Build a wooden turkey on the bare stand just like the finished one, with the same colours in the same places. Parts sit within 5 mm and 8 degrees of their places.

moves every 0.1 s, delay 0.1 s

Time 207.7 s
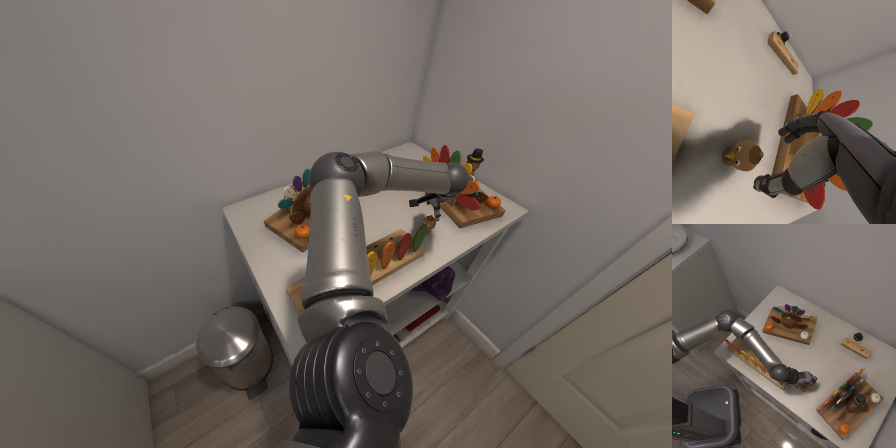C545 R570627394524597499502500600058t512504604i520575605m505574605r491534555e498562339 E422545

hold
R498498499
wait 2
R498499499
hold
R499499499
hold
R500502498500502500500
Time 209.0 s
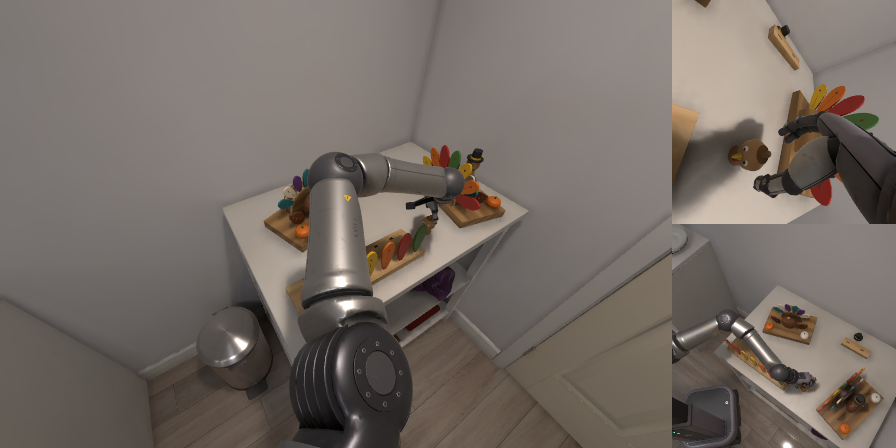C545 R570631394524597498507500600058t512504604i520575605m505574605r491534555e498562339 E422545

R499523499
R499515499
hold
hold
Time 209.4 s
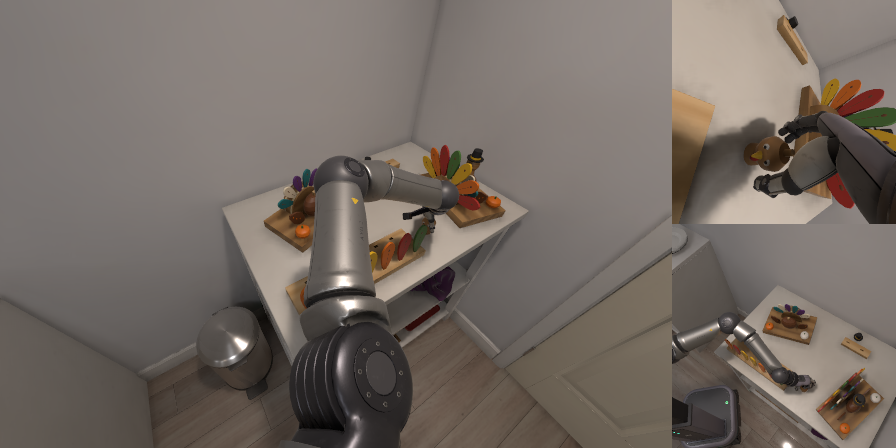C545 R570638393524597498507500600058t512504604i520575605m505574605r491534555e500564339 E422545

hold
Rt500505500i500496500m500496500
Rt500506500i500495500m500495500
Ri500495500m500495500
Rt500505500i500495500m500495500
Rt500505500i500495500m500495500
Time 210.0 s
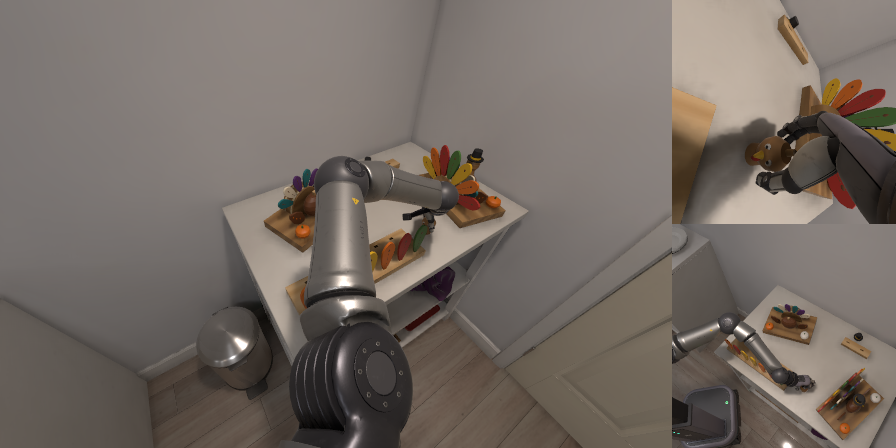C545 R570639393524597498507500600049t512509604i520570605m505570605r491534555e500564339 E422545

Ri500495500m500495500
Rt500504500i500495500m500495500
Rt500504500i500495500m500495500
Rt500501500i500495500m500495500
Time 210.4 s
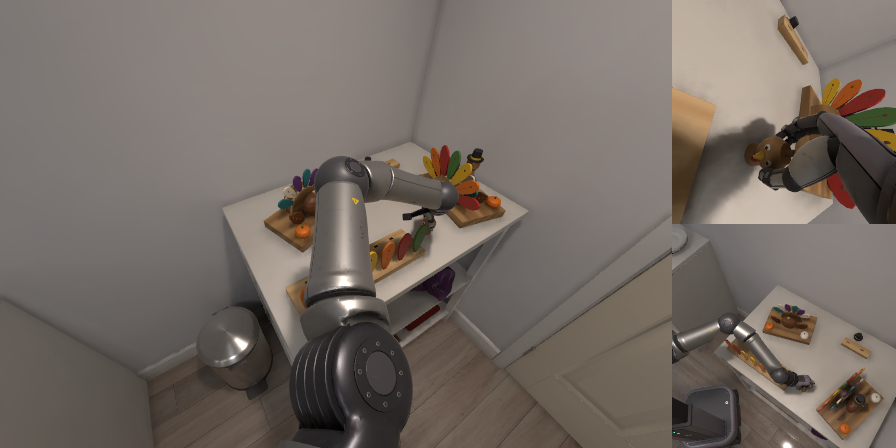C545 R570639393524597498507500600038t513514604i520565605m505564605r491534555e500564339 E422545

Rt500502500i500498500m500499500
Rt501509498i499497499m500497498r500500499
Rt501516497i499494499m500495498r500500497
Rt501517497i499493499m500493498
